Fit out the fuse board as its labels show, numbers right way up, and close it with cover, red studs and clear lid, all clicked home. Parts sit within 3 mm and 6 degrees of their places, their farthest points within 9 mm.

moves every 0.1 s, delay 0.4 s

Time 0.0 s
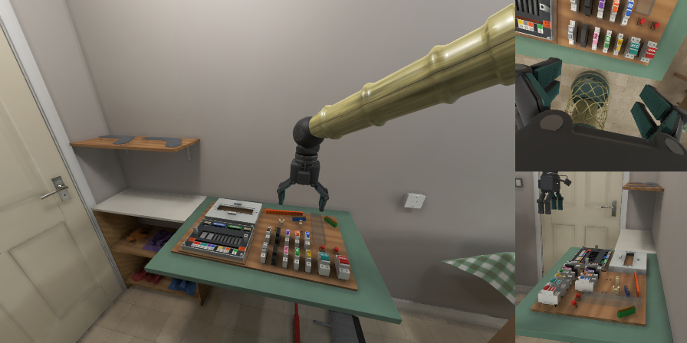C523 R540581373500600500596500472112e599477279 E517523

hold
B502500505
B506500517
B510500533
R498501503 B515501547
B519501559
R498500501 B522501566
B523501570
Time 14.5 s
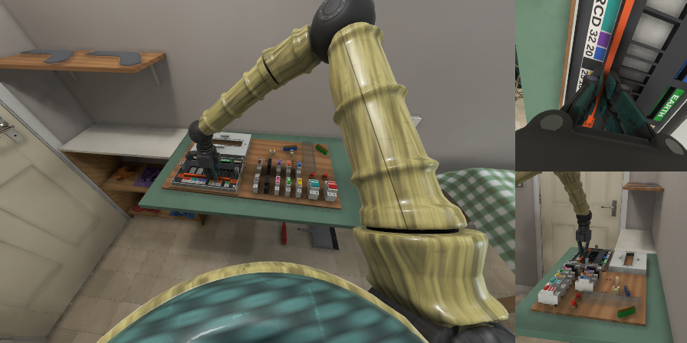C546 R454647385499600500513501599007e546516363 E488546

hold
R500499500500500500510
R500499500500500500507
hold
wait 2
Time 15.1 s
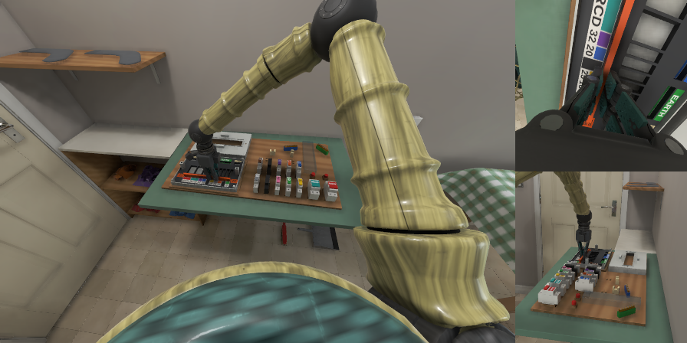C546 R454647384500600499513501599007e546515362 E488546

hold
R500494499e506500501
R501486500e509496499
R507476504
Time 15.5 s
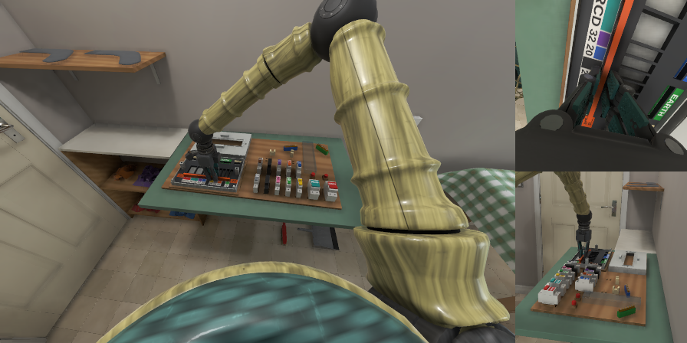C546 R454647384500600499513501599015e546515362 E488546

R514470509500500500515
R527476518500499500500
R540488526500498500500e540501500
R546496530499498500500e543507502
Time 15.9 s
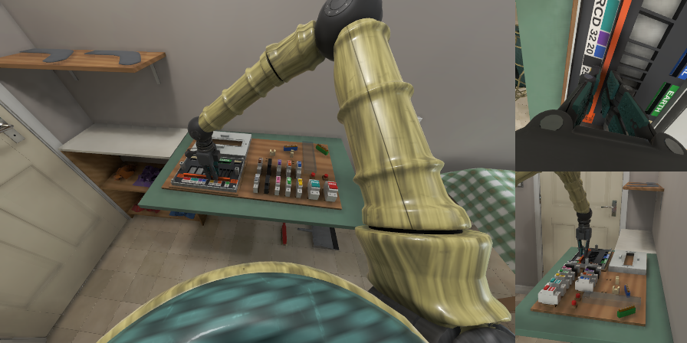C546 R455643384500600499513501599015e548515361 E488546

R547498531500498500500e540507501
R545497531501498499500e538506500
R545497530500498499500
R546498531500498500500
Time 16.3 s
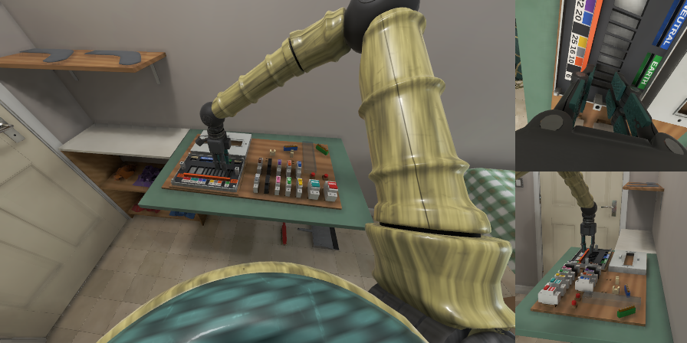C546 R468634393499600499512501599030e561511360 E488546

R547498531500498500500
R546497530501498499500e532509497
R545497530501498499500e532510497
R545498530500498499500e529510497
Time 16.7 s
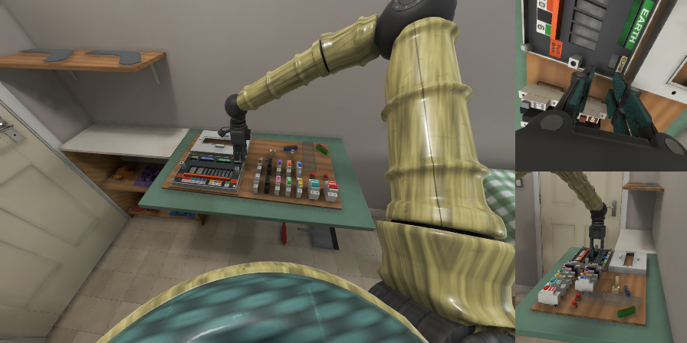C546 R488633407499600499509501600030e578514360 E488546

R546498530500498499500e527510496
R543502528e523511497
R536506524501498500500e518512499
R523512516e510511502
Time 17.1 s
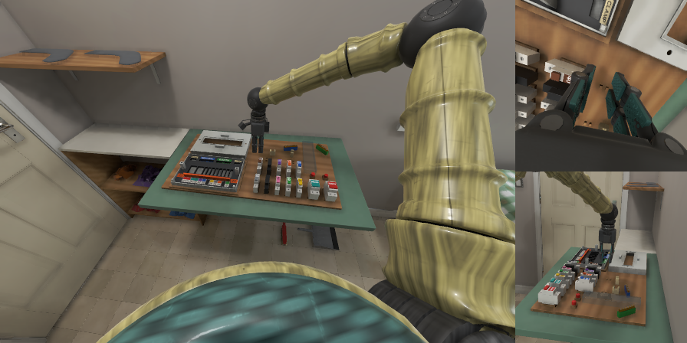C546 R508632420499600500505500600030e593518359 E488546

R511515507e503509504
R502511502e499505503
hold
hold
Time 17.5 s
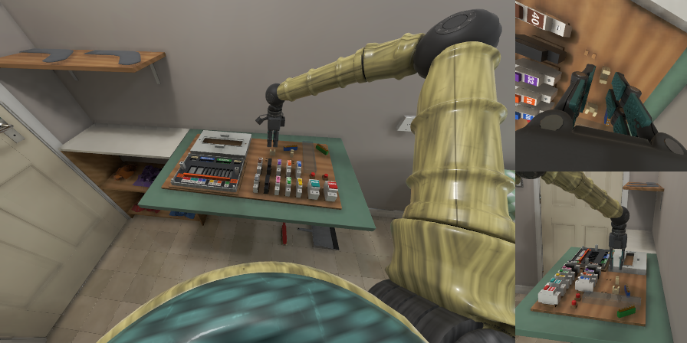C546 R525634432499600500503500600030e603523358 E488546

hold
hold
hold
R499500499
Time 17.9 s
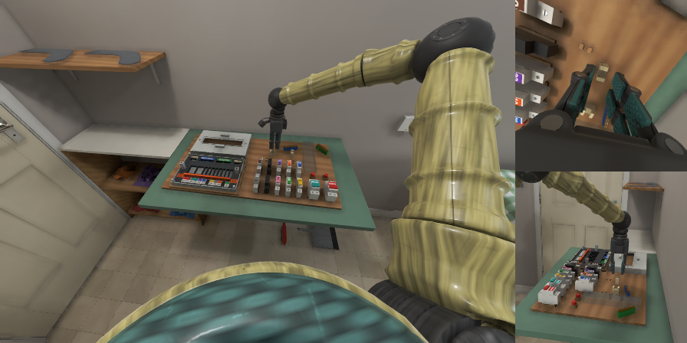C546 R526638433500600500503500600030e604526359 E488546

hold
R499500499
R499500499
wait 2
R500504500
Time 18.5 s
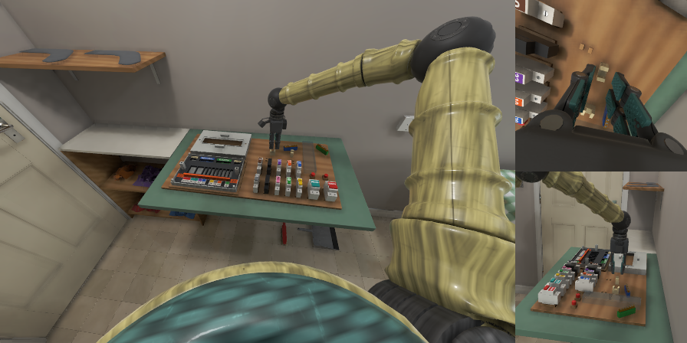C546 R526638433500600500503500600030e604526359 E488546

R501509501
R501515501
R501519501
R501518500
R501515500
R500508500
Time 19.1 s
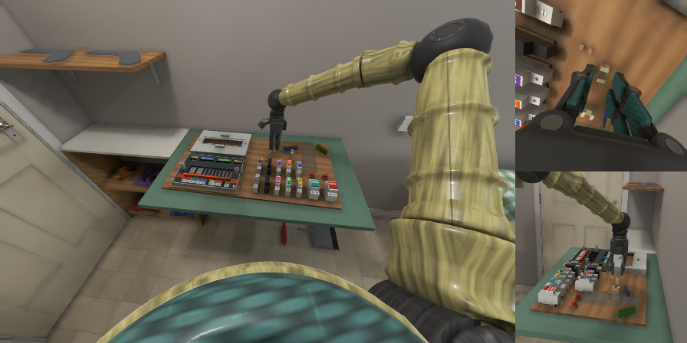C546 R526640433500600500503500600030e604526360 E488546

R499503500
hold
R500500499500500500470
Re502502500
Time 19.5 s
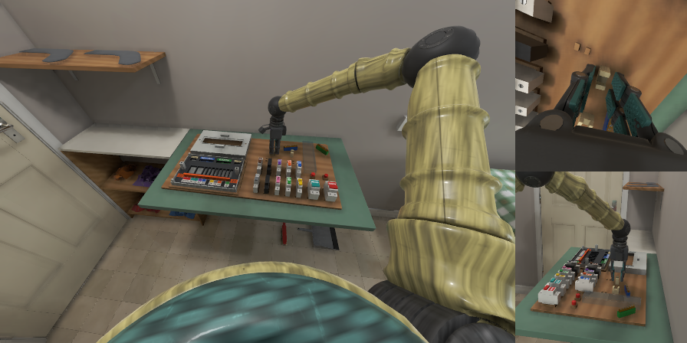C546 R527647433500600500503500600030e602529362 E488546

hold
hold
hold
hold
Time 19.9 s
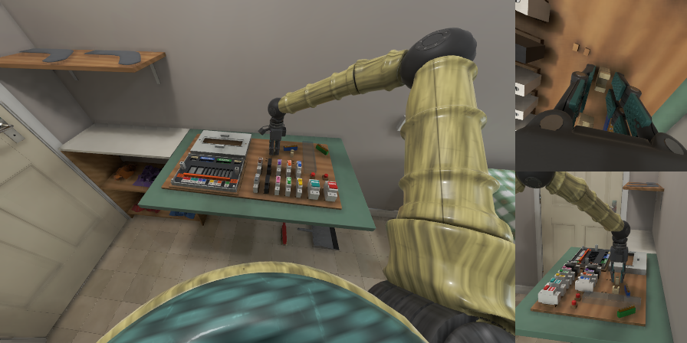C546 R527648433500600500503500600028e602530362 E488546

hold
hold
R500499500
hold
R500499500
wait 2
R500494500
R499487500
R494477499
R486472498e495488497
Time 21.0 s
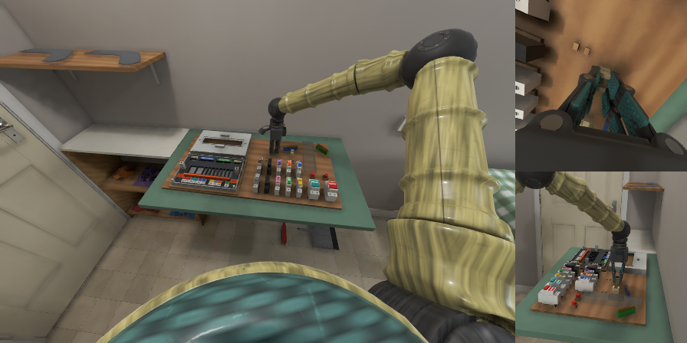C546 R527648433500600500503500600015e603530362 E488546

R470478495e483490502
R456488494500501499500e470493507
R449497493500502499500e463496510
R447499493500502500500e461498510
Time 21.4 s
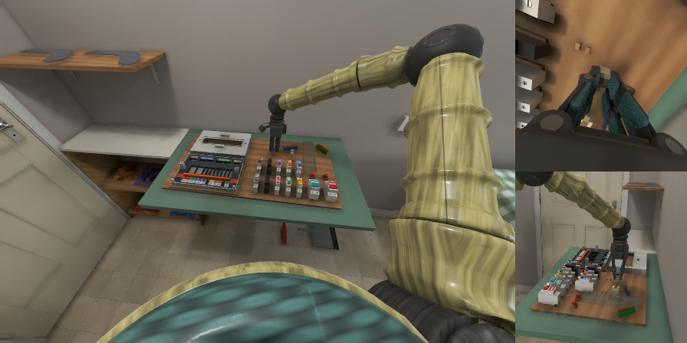C546 R526643433499600500503500600015e603527360 E488546

R447500492500502501500e461499509
R448500492e461501509
R447500493500502500500e460501508
R447500493e459503507
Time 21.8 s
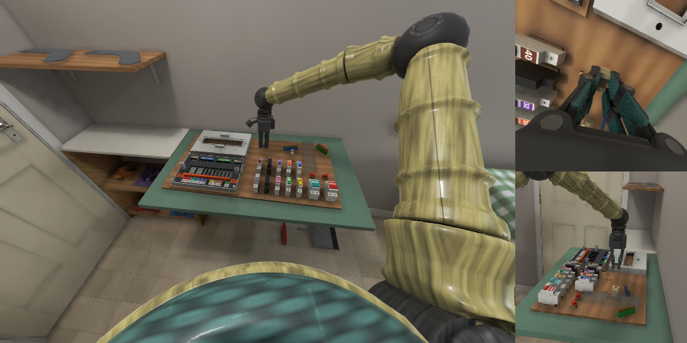C546 R510637431501600500504500600015e592524363 E488546

R448500492500502500500e459503505
R448500492e460505504
R448500493501501501500
R448500493501502501500
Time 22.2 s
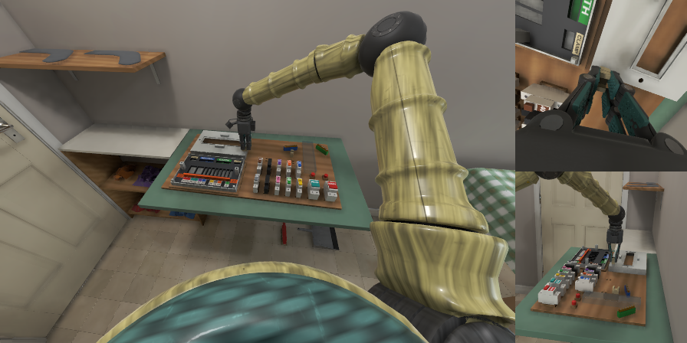C546 R487637427500600500507500600015e574524366 E488546

R448500492
R448500492500502500500e458510500
R448500493e459512499
R448500493500501501500e458511497
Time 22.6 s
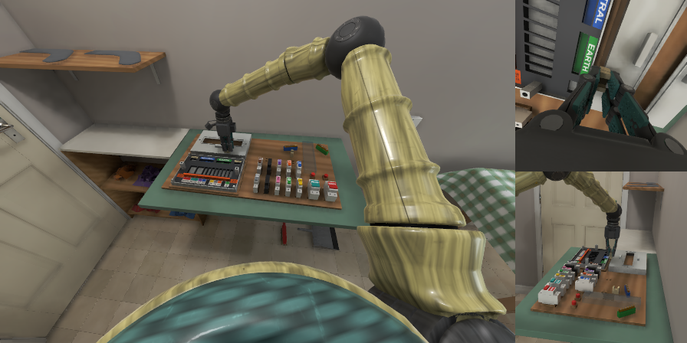C546 R465637424501600500509500600015e556526368 E488546

R450501493501502501500e459512496
R455502493e463513496
R471509496
R487515498
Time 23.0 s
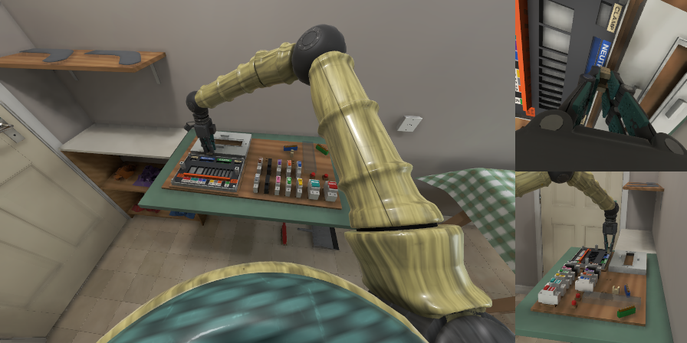C546 R442637421501600499512500599015e537530367 E488546

R497513500
R500507499
R500503499
hold
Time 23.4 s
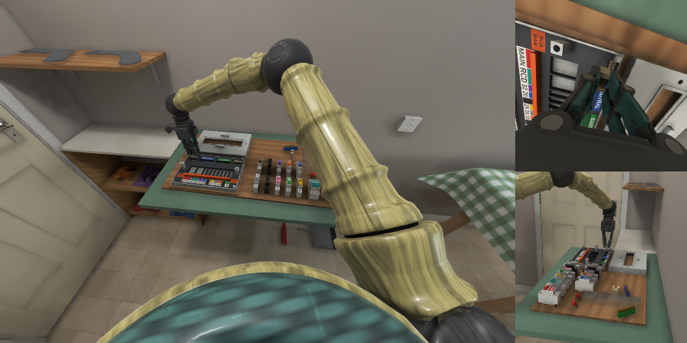C546 R424639418501600500513500599015e522535366 E488546

hold
hold
hold
R500500500
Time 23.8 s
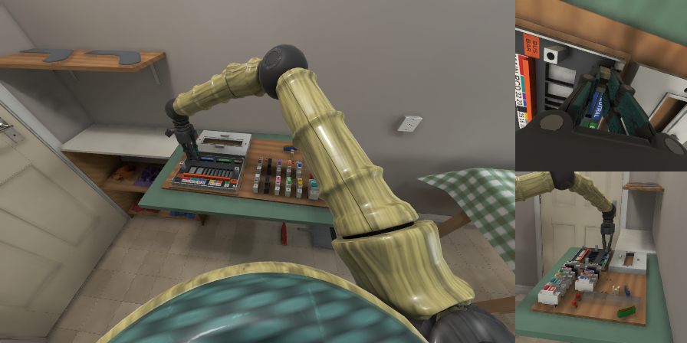C546 R423643418500600500513500599015e521537366 E488546

R500501499
R500502499
hold
R500502500
R500503500
R500505500
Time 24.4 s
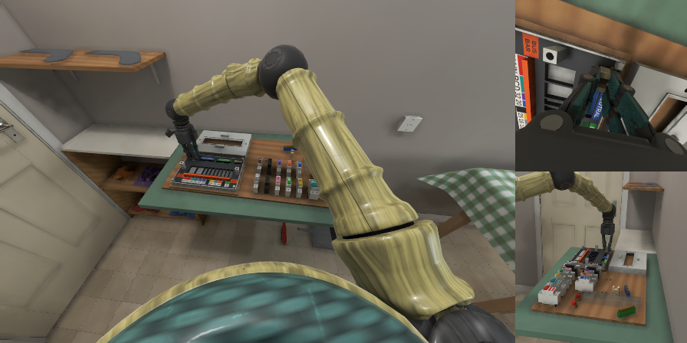C546 R423643418500600500513500599015e521537366 E488546

R500505500
R501506500
R501506500
R500504500
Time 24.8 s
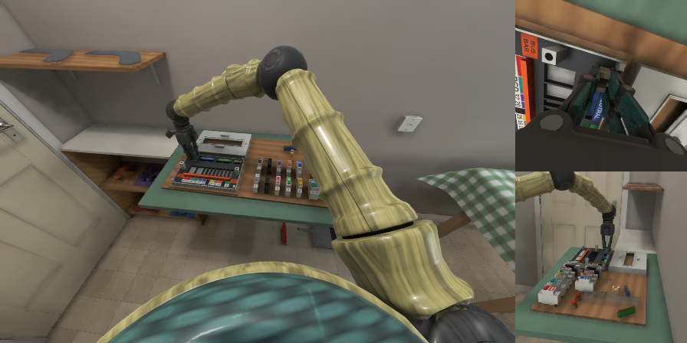C546 R423644418500600500513500599015e521538366 E488546

hold
R500502500
hold
R500503500
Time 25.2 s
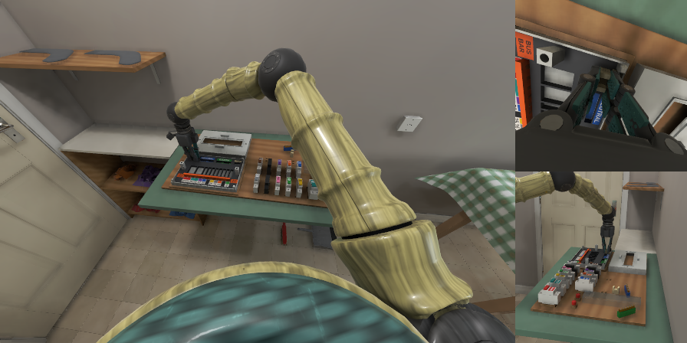C546 R423646418500600500513500599015e520539366 E488546

R500506500
R500509500
R500513500
R500516500
R500516500
hold
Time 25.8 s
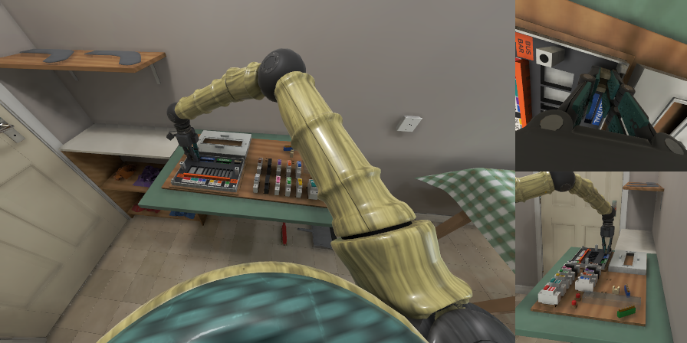C546 R423647418499600500513500599015e520539367 E488546

hold
R500510500
R500504500
R500501500e502501501
R500499500
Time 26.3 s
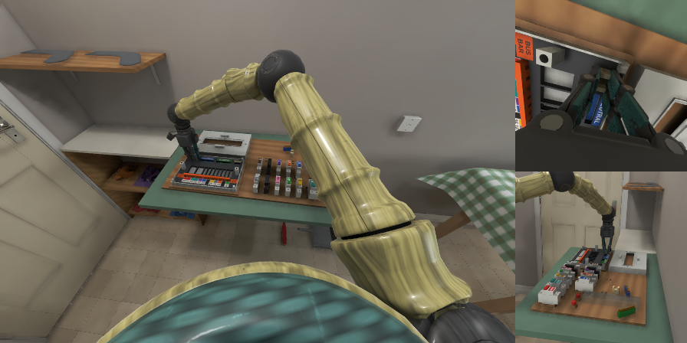C546 R423647418499600500513500599015e519540367 E488546

hold
hold
R500499500500500500510
R500499500500500500508
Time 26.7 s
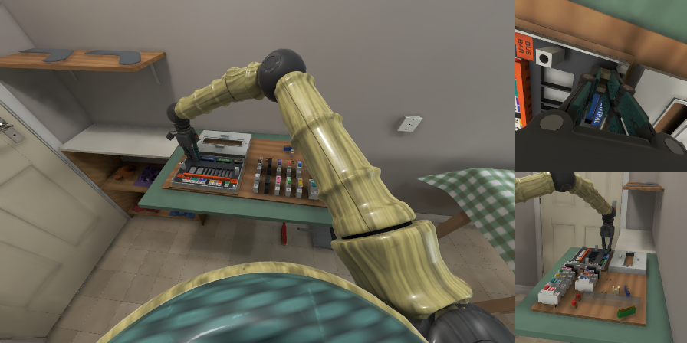C546 R423647417500600500513500599015e520539366 E488546

hold
hold
hold
hold
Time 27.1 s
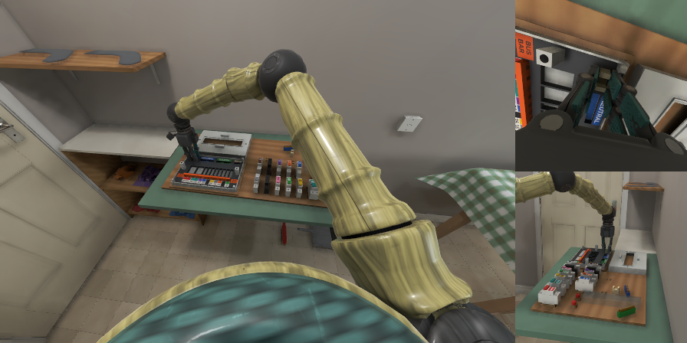C546 R423647418500600500513500599026e521540367 E488546

R500493500
R501486500
R507475500500499500500
R515470501500496500507
R530477502500490500500e532483502
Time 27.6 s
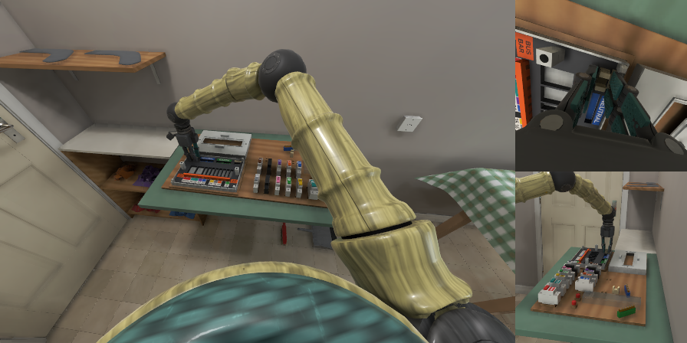C546 R423646417500600500513500599023e520540367 E488546

R545490503499484500500e544490507
R554499505499482500500e550493507
R556500505499481500500e552494505
R556501504500481499500e551496504
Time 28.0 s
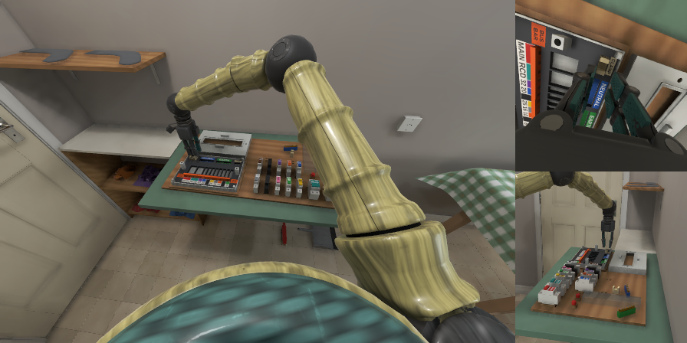C546 R428636418500600501509499600031e525533366 E488546

R556501505500481499500e552499503
R556502505499481500500
R556502505499481500500
R556501504500481499500e550501496
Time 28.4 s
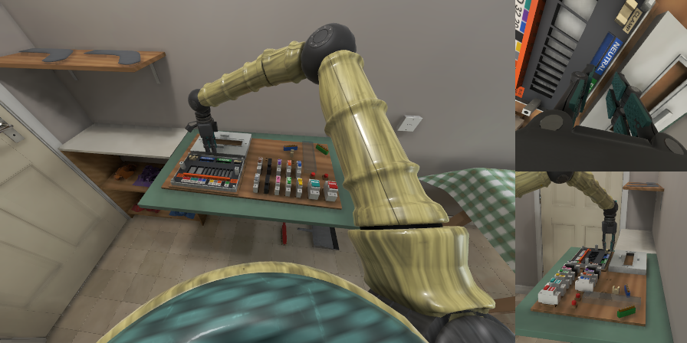C546 R451635420499600500482500598030e545529368 E488546

R556500504500481499500e550503495
R556501504500481500500e549504493
R555502505500481500500e548505491
R555502504500481499500e547507490
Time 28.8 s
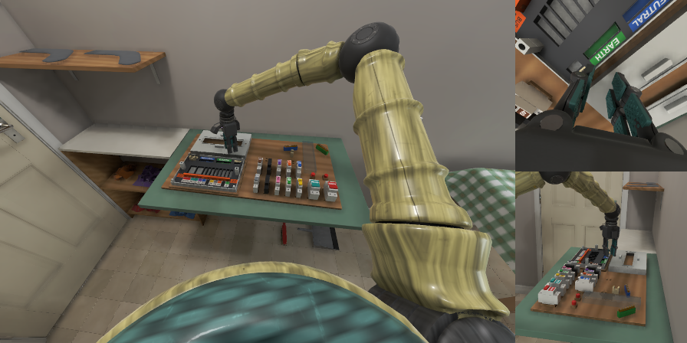C546 R475636422500600500455500589030e568528368 E488546

R556501505499481499500e546508489
R556501505499481499500e545508487
R555501505500481500500e544509485
R555501504500481500500e544509483
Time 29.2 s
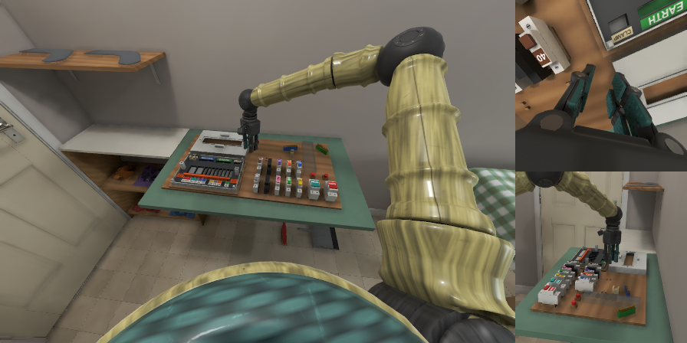C546 R499636425499600500431499572030e590530366 E488546

R555501504500481499500e541510483
R552501504500482499500e537510483
R547501504500484500500e533511484
R536500503500488500500
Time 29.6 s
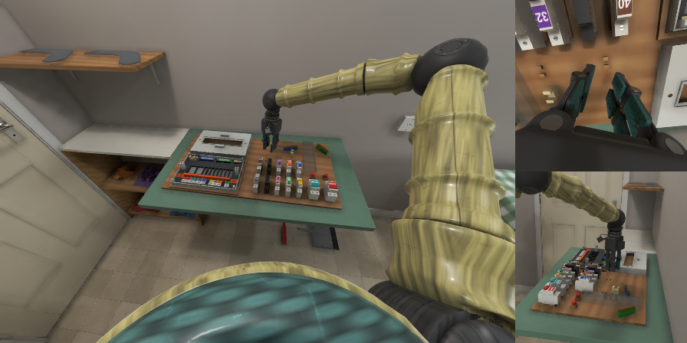C546 R524637427499600500413499550030e610533360 E488546

R525500502500492499500
R511501501500496499500
R502501500
hold
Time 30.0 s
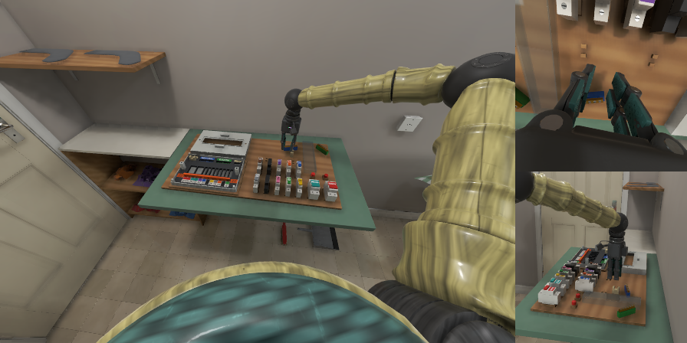C546 R545637429499600500403499526030e627538353 E488546

hold
hold
R500504500
R501509500
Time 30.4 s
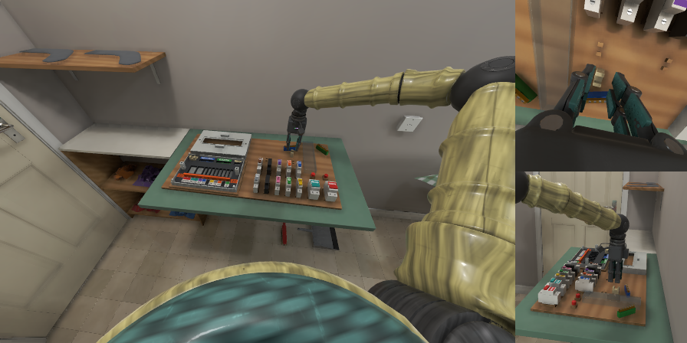C546 R550638430500600500402500521030e631539351 E488546

R502515500
R502519500
R501519500
R499514500e500508503
R499508499
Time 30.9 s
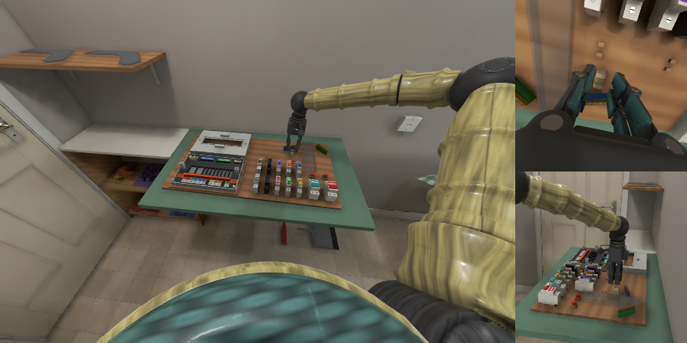C546 R550640430500600500402500521030e631540351 E488546

hold
hold
R499499500500499500470
hold
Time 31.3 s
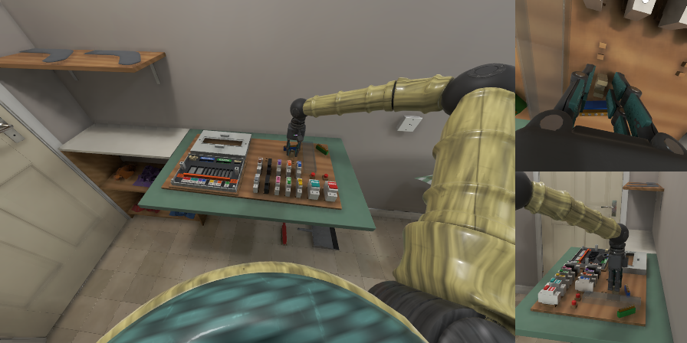C546 R551648430500600500402500521030e630543353 E488546

hold
hold
hold
hold
